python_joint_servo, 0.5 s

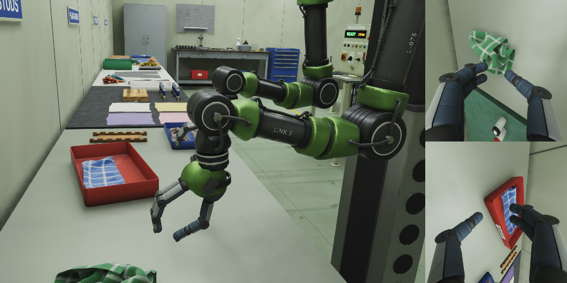R joints -14 -19 123 -2 -98 18, 439 -169 977, 71 -7 -70, 69 -6 72, 46, tips 0 -32 146, 12 31 147, -12 31 147. L joints 2 2 103 0 -110 -2, 543 235 956, 57 -1 -82, -82 0 -57, 29, tips 0 24 146, 12 -23 146, -12 -23 147. Torso joints 762. Base. Camera 626 861 1316, -24 -93 -29, -97 24 4
right.servo_j([-0.239, -0.336, 2.150, -0.037, -1.716, 0.319])
right.gripper.move(0.046)
right.move_thumb(0.000, -0.032, 0.146)
right.move_index(0.012, 0.031, 0.147)
right.move_middle(-0.012, 0.031, 0.147)
left.servo_j([0.034, 0.036, 1.793, 0.003, -1.916, -0.036])
left.gripper.move(0.029)
left.move_thumb(0.000, 0.024, 0.146)
left.move_index(0.012, -0.023, 0.146)
left.move_middle(-0.012, -0.023, 0.147)
torso.move(0.762)
base.move(0.000, 0.000, 0.000)

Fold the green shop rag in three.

right.servo_j([-0.230, -0.337, 2.150, -0.034, -1.715, 0.312])
left.servo_j([0.028, 0.035, 1.795, 0.001, -1.917, -0.031])
left.gripper.move(0.030)
left.move_index(0.012, -0.023, 0.147)
base.move(-0.004, 0.033, -0.013)
